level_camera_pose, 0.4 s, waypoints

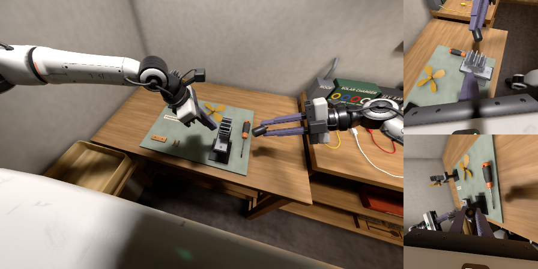R 227 390 321, -81 53 26, 37 80 -48, 30. L 38 390 330, 57 82 9, 16 0 -99, 0. Base. Head 15 53. Camera 555, 0 80 60, 100 0 0
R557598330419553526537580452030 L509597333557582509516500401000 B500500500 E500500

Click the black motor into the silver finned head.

R550598325423552535509564424000
